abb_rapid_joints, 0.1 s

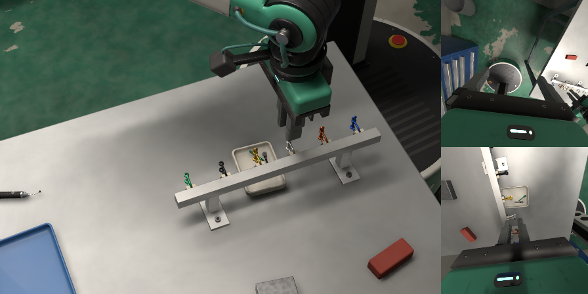R joints 20 96 -21 126 93 -86 -49, 399 -462 101, 1 0 -100, -99 12 -1, 15. L joints 115 5 -90 74 -66 98 -109, 574 -74 321, 0 0 -100, 0 -100 0, 110. Torso joints 538. Camera 884 -812 887, -52 26 -82, 47 88 -1
T_ROB_R: MoveAbsJ [19.9,95.9,-20.8,126.3,93.4,-85.6,-49.2], vmax, fine, tool0;
T_ROB_R: g_MoveTo 15.0;
T_ROB_L: MoveAbsJ [115.3,5.4,-90.3,74.4,-66.2,98.5,-109.3], vmax, fine, tool0;
T_ROB_L: g_MoveTo 110.0;
Set_torso [537.8];

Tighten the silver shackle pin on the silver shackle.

T_ROB_R: MoveAbsJ [19.5,94.5,-20.1,125.8,92.8,-87.1,-48.9], vmax, fine, tool0;
